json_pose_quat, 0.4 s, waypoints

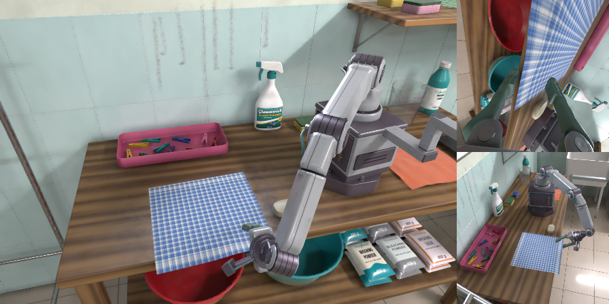R 388 167 12, -7 -75 -65, -6 -65 76, 50. Camera 607 623 622, -27 -78 -57, -94 33 0
{"arm": {"position": [0.388, 0.167, 0.012], "rotation": [0.416, 0.908, -0.045, -0.020], "gripper": 0.050}}

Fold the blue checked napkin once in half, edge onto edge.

{"arm": {"position": [0.388, 0.170, 0.032], "rotation": [0.417, 0.908, -0.045, -0.021], "gripper": 0.006}}
